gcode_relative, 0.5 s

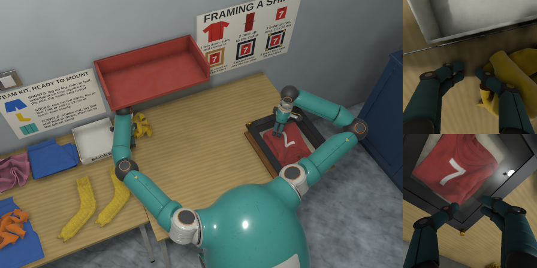R 385 -345 160, -1 1 -100, -69 72 1, 39, tips 0 -29 145, 12 27 146, -12 27 147. L 692 277 16, -1 0 -100, 96 -26 -1, 19, tips 0 18 145, 12 -18 146, -12 -18 146. Base. Camera -378 395 1491, 53 -25 -81, -41 -91 1

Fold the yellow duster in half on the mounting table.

T1 G91 G1 X0.0 Y0.0 Z0.0 A0.0 B0.0 C0.0 S39.2
T2 G91 G1 X-20.0 Y-3.3 Z6.4 A0.1 B-2.3 C0.3 S22.2
T2 M100 (thumb) 0.0 1.0 1.3
T2 M100 (index) 0.0 -0.9 0.0
